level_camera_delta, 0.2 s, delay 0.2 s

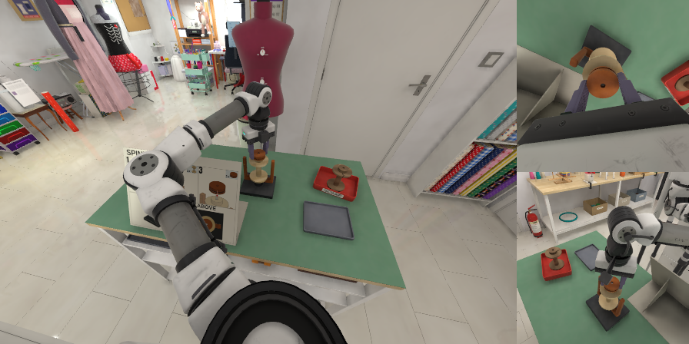R 1 417 540, 0 100 1, 86 0 51, 51. Camera 612, 0 69 72, 100 0 0

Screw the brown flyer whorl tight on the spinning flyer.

R501499497499569500490
